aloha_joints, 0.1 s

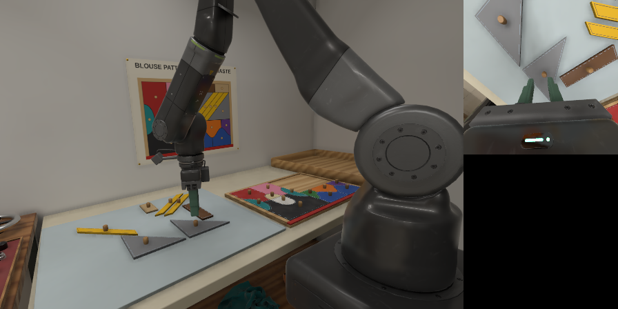R joints -27 44 99 0 37 -35, 483 146 869, 0 -1 -100, 89 -46 0, 28. Torso joints 487. Base. Camera -90 387 1128, 83 -53 -18, -55 -84 -4
[-0.479, 0.773, 1.720, -0.006, 0.652, -0.604, 0.25, 0.487, 0.000, 0.000, 0.000]

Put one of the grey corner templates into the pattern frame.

[-0.601, 0.809, 1.635, -0.002, 0.697, -0.577, 0.25, 0.487, 0.000, 0.000, 0.000]
